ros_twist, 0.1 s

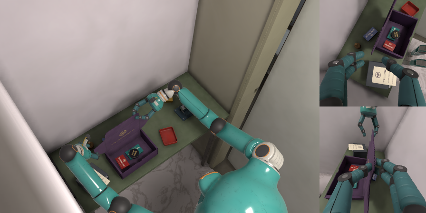R 629 -47 261, 27 88 -40, 94 -14 31, 0, tips 0 -8 144, 12 8 146, -12 4 146. L 663 220 224, 15 -47 -87, -97 -22 -5, 40, tips 0 29 146, 12 -27 147, -12 -27 147. Base. Camera 13 509 1660, 34 -41 -85, -73 -68 3

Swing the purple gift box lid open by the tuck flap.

right_twist: {linear: {x: -0.046, y: 0.005, z: -0.009}, angular: {x: -0.11, y: -0.68, z: -0.02}}
right_gripper: {position: 0.000}
right_thumb: {thumb_x: 0.000, thumb_y: 0.000, thumb_z: 0.000}
right_index: {index_x: 0.000, index_y: 0.000, index_z: 0.000}
right_middle: {middle_x: 0.000, middle_y: 0.000, middle_z: 0.000}
left_twist: {linear: {x: 0.000, y: 0.000, z: 0.000}, angular: {x: 0.00, y: 0.00, z: 0.00}}
left_gripper: {position: 0.040}
left_thumb: {thumb_x: 0.000, thumb_y: 0.000, thumb_z: 0.000}
left_index: {index_x: 0.000, index_y: 0.000, index_z: 0.000}
left_middle: {middle_x: 0.000, middle_y: 0.000, middle_z: 0.000}
cmd_vel: {linear: {x: 0.000, y: 0.000}, angular: {z: 0.00}}
